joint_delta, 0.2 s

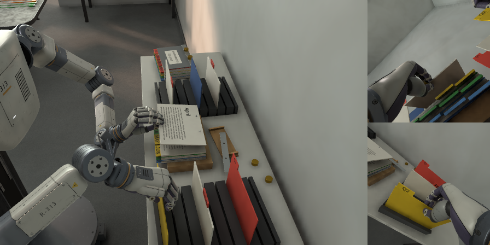R joints 63 64 -56 117 55 -65 39, 573 -263 155, 17 4 -98, 96 20 17, 9, tips 15 35 124, 21 59 126, 4 59 125, -12 60 122, -28 61 109. L joints 36 30 -83 105 -89 -83 93, 538 67 116, 99 12 -1, -3 17 -98, 0, tips 16 -41 124, 21 -55 125, 5 -53 125, -12 -50 121, -27 -54 109. Torso joints 571. Base. Camera 644 -739 818, -2 76 -65, 100 3 0

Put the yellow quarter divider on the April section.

R492504498505493507505491t500504500i500495500m500496500r500495500l500496501 L494499504506518506494501t500464480i498523488m500509495r501504498l500500500 B500500500
